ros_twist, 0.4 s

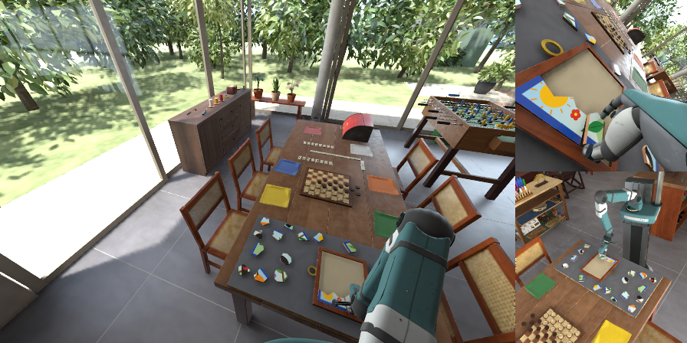R 369 -184 804, -12 -9 -99, 93 -35 -8, 36, tips 14 12 124, 15 81 125, 6 45 62. Base. Camera 26 183 1744, 79 9 -61, 11 -99 0

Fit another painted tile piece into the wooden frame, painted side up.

twist: {linear: {x: 0.000, y: 0.000, z: -0.008}, angular: {x: 0.00, y: 0.00, z: 0.00}}
gripper: {position: 0.044}
thumb: {thumb_x: 0.001, thumb_y: -0.036, thumb_z: 0.002}
index: {index_x: -0.004, index_y: 0.037, index_z: 0.003}
middle: {middle_x: 0.000, middle_y: 0.000, middle_z: 0.000}
cmd_vel: {linear: {x: 0.000, y: 0.000}, angular: {z: 0.000}}
